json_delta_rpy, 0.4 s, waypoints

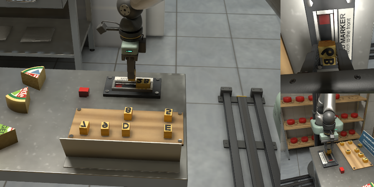R 583 -94 933, 0 0 -100, 0 -100 0, 29. Camera 470 1041 1683, 6 -80 -59, -100 -7 -1

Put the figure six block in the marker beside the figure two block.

{"arm": {"position": {"x": -0.7, "y": 0.6, "z": -28.6}, "rotation": {"roll": -0.1, "pitch": -0.1, "yaw": 0.0}, "grip": 0.18}}
